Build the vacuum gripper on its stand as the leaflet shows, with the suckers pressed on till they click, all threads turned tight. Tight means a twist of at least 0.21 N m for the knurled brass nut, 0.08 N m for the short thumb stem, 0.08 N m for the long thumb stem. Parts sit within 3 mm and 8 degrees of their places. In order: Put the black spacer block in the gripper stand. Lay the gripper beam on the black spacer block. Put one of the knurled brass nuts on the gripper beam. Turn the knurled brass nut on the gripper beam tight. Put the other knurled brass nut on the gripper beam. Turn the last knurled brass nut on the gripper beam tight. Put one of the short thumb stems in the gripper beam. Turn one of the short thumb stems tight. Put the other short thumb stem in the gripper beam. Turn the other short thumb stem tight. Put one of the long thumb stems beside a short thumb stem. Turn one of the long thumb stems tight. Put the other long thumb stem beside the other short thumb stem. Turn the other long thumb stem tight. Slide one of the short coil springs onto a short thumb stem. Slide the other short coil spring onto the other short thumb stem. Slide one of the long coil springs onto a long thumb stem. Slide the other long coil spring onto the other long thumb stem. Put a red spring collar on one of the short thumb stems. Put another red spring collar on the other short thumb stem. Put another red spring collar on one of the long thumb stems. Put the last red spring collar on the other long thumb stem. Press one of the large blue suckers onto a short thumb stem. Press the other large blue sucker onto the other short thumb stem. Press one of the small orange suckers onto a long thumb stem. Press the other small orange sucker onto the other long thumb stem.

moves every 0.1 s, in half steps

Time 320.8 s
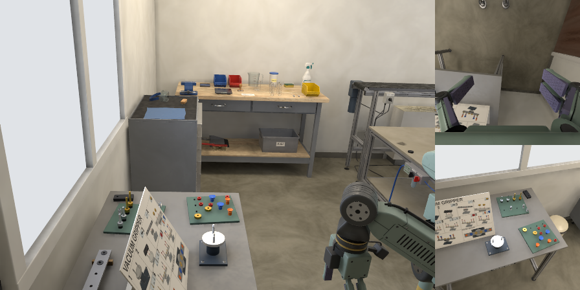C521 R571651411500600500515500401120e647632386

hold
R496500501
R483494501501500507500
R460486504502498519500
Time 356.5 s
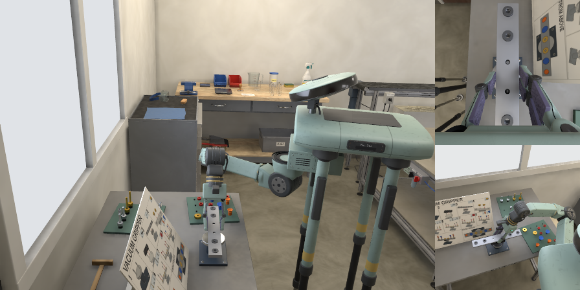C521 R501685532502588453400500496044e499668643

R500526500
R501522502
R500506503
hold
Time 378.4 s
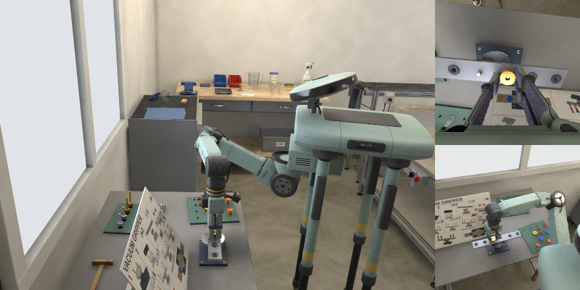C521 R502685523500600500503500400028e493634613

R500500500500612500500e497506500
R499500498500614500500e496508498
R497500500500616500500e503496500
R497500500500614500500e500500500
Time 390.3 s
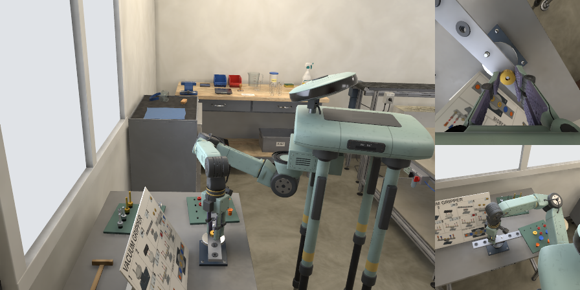C521 R502685523500600500571500430028e491640612

R500500500502610499500
R499500498500610500500e510478503
R500500500500608500500e499504498
R497500500500612500500e498504501
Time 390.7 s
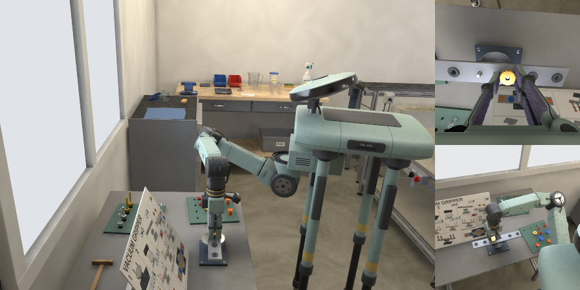C521 R502686523500600500500500400028e493635613

R497500500500610500500e499502498
R497500500500610500500e502496499
R497500500500610500500e500500500
R498500501500608500500e502496499
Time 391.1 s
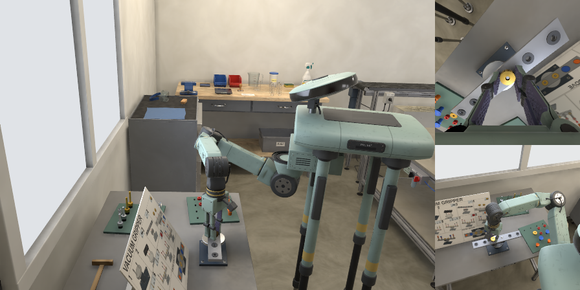C521 R502686523500600499436500423028e493635613

R498500501500612500500e500500497
R498500501500612500500e502496499
R498500501500612500500e498508497
R498500501500610500500e502498499
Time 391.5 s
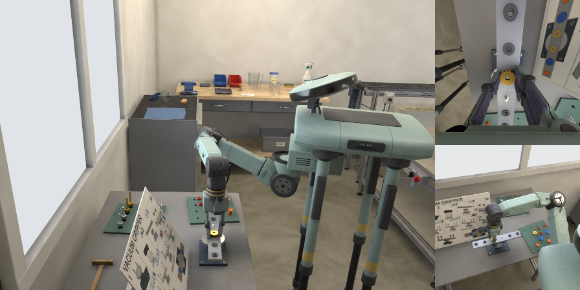C521 R502686523500600499400500492028e493635613

R498500501502608499500e499502498
R498500501502612499500e503492500
R498500501500610500500e499502498
R498500501500612500500e503494500
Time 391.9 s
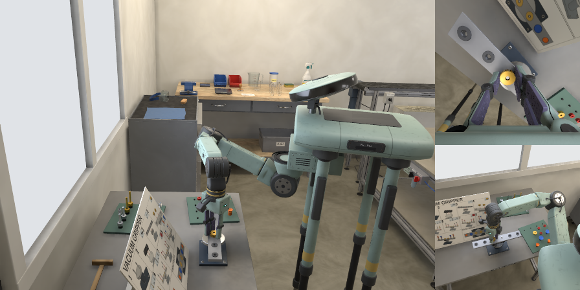C521 R502686523500600500432500573028e493635613

R498500501500610500500e499502498
R498500501500610500500e500500500
R498500501500604500500e496510498
R498500501500566500500
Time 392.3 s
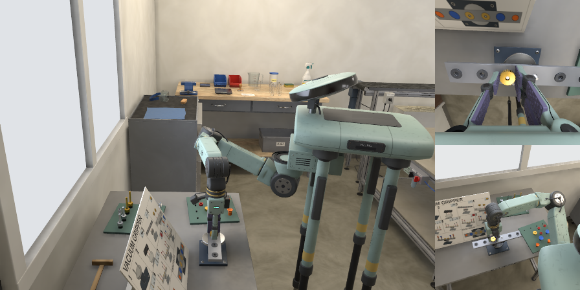C521 R502686523500600500501500600029e493635612

R500500500500526500500
hold
hold
R500500500500514500500
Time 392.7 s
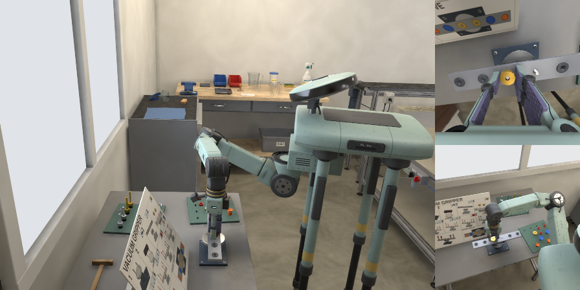C521 R502686523500600500512500599028e493635612

R500500500500524500500
R500500500500520500500
R498500501
hold
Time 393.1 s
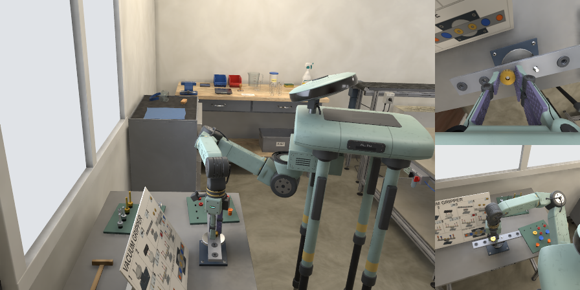C521 R502686523500600500523500597028e494634613

hold
R498500501500500500510
R498500501500500500509
hold
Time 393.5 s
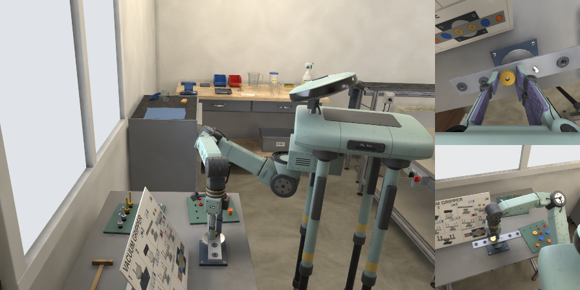C521 R501686523500600500523500597035e494634613

hold
hold
hold
R500488500
R501474502500500500503e502494496
